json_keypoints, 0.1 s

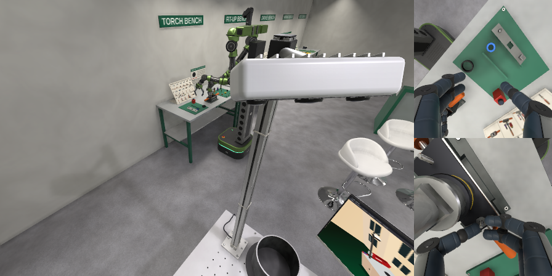R 440 150 855, 0 0 -100, -86 52 0, 4, tips 0 -12 130, 12 11 131, -12 6 129. L 410 403 975, 0 0 -100, 76 65 0, 62, tips 0 40 146, 12 -39 147, -12 -39 147. Base. Camera -1057 2017 1866, 51 -62 -59, -77 -64 1
{"right": {"points": [440.0, 150.2, 975.0, 450.7, 143.7, 855.1, 430.1, 156.1, 854.9], "thumb": [0.0, -12.4, 129.6], "index": [11.5, 11.2, 130.6], "middle": [-11.5, 6.4, 128.9]}, "left": {"points": [410.3, 402.8, 1095.0, 441.5, 429.0, 975.0, 379.5, 376.0, 975.0], "thumb": [0.0, 39.7, 145.5], "index": [11.5, -38.8, 146.8], "middle": [-11.5, -39.1, 146.8]}, "base": [0.0, 0.0, 0.000]}

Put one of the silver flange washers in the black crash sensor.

{"right": {"points": [439.9, 150.2, 974.9, 452.1, 142.7, 855.0, 428.4, 157.0, 854.9], "thumb": [0.0, -15.4, 129.6], "index": [11.5, 13.2, 130.6], "middle": [-11.5, 8.4, 128.8]}, "left": {"points": [410.5, 402.6, 1094.9, 441.8, 429.1, 975.0, 379.5, 375.9, 974.9], "thumb": [0.0, 40.0, 145.5], "index": [11.5, -38.7, 146.3], "middle": [-11.5, -39.1, 146.4]}, "base": [0.0, 0.2, 0.000]}
